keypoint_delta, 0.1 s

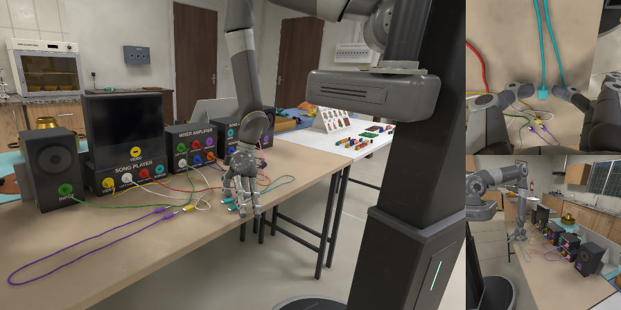R 11 432 788, -22 97 -14, 46 -3 -89, 30, tips 0 -28 158, 30 119 162, 0 25 159, -30 125 157. Base. Camera 437, 1 32 95, 100 -4 0

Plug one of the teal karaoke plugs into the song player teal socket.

R500506499498500504502500496t500500500i500506494m500501501r500500500 B500500500
